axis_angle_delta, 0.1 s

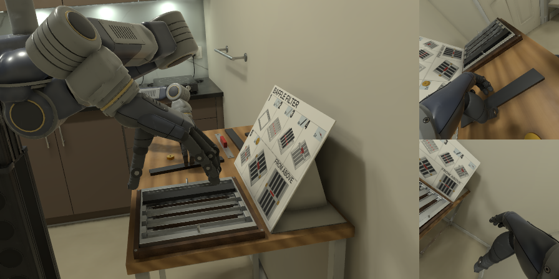R 329 -472 1137, 0 0 -100, 100 0 0, 96, tips 15 -12 123, 21 106 124, 4 106 125, -13 107 122, -28 104 102. L 400 176 889, 0 0 -100, -12 99 0, 37, tips 15 -21 124, 24 -73 125, 6 -73 125, -10 -40 66, -21 -39 59. Base. Camera 317 -968 1370, 14 93 -34, 98 -17 -7

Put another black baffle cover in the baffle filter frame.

right position: 0.0 0.0 0.0; thumb: 0.0 0.0 0.0
left position: 0.1 0.0 -1.3; rotation: -0.23 -0.62 0.75 0.1; gripper: 4.0; thumb: 0.0 0.1 0.0; index: 0.0 -0.2 0.0; middle: 0.0 -0.1 0.0; ring: 0.0 0.0 0.0; little: 0.0 0.0 0.0
base: 0.0 0.0 0.0
